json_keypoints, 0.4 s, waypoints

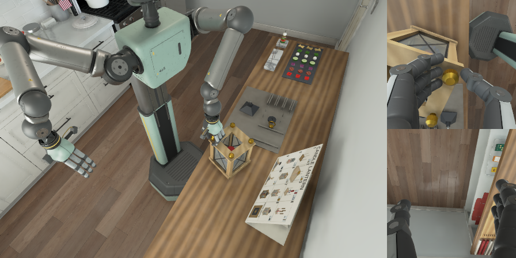R 201 -594 423, 1 0 -100, 91 41 1, 126, tips 0 -75 145, 23 74 147, 0 74 147, -23 74 147. L 429 -46 222, 1 0 -100, -99 -11 -1, 27, tips 0 23 145, 23 -20 146, 0 -21 147, -23 -21 146. Base. Camera 864 -557 1188, -45 40 -80, 72 69 -6
{"right": {"points": [200.0, -593.6, 543.1, 134.1, -623.5, 422.6, 267.5, -563.8, 423.5], "thumb": [0.0, -75.3, 145.1], "index": [23.0, 73.7, 146.7], "middle": [0.0, 73.7, 146.7], "ring": [-23.0, 73.7, 146.7]}, "left": {"points": [428.4, -46.2, 341.5, 406.2, -48.7, 221.3, 452.7, -43.7, 221.7], "thumb": [0.0, 23.1, 145.0], "index": [23.0, -20.1, 146.2], "middle": [0.0, -21.5, 146.8], "ring": [-23.0, -21.1, 146.2]}, "base": [0.0, 0.0, 0.000]}

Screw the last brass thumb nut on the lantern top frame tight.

{"right": {"points": [200.6, -593.2, 543.4, 134.6, -623.1, 423.0, 268.0, -563.4, 423.8], "middle": [0.0, 73.6, 146.8], "ring": [-23.0, 73.6, 146.8]}, "left": {"points": [436.2, -42.2, 341.0, 424.9, -61.8, 220.9, 448.4, -21.9, 221.1], "thumb": [0.0, 22.4, 145.0], "index": [23.0, -21.0, 146.2], "middle": [0.0, -21.2, 146.9], "ring": [-23.0, -21.7, 146.2]}, "base": [-0.2, -0.5, -0.001]}
